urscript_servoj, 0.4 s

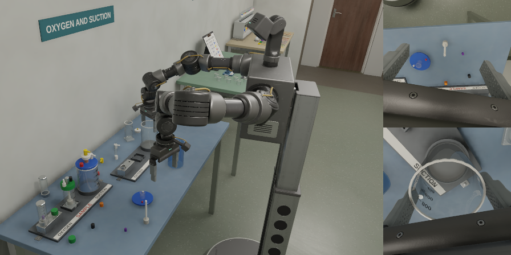R joints 88 11 -126 50 -59 21 -102, 654 -238 149, 0 0 -100, 83 -55 0, 95. L joints 122 58 -130 131 -70 5 133, 390 381 306, 0 0 -100, 43 90 0, 110. Torso joints 880. Base. Camera 108 1420 1052, 16 -87 -46, -98 -21 6
servoj([1.5280, 0.1995, -2.1951, 0.8717, -1.0360, 0.3578, -1.7715]) # right
rq_move(34) # right
servoj([2.1367, 1.0112, -2.2685, 2.2914, -1.2262, 0.0834, 2.3199]) # left
rq_move(0) # left
set_torso([0.880])
set_base([0.000, 0.000, 0.0000])

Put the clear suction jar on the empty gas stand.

servoj([1.4984, 0.1853, -2.2074, 0.8339, -1.0165, 0.3620, -1.7800]) # right
rq_move(43) # right
set_base([0.000, 0.000, 0.0001])
